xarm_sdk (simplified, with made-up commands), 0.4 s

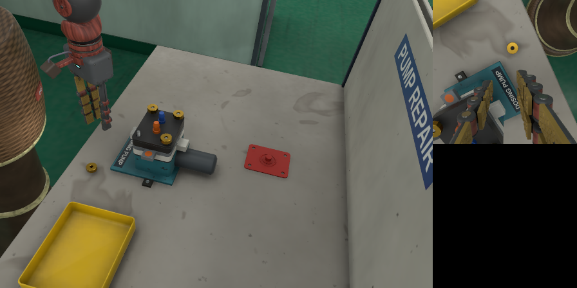R 391 -206 175, 0 -1 -100, -68 73 -1, 34. Camera 524 -852 737, 16 69 -71, 99 -13 10
arm.set_servo_cartesian([390.8, -206.1, 174.7, -179.5, -0.1, -137.0])
arm.set_gripper_position(218)

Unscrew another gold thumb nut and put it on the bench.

arm.set_servo_cartesian([482.1, -180.8, 193.9, -179.9, 0.1, -154.5])
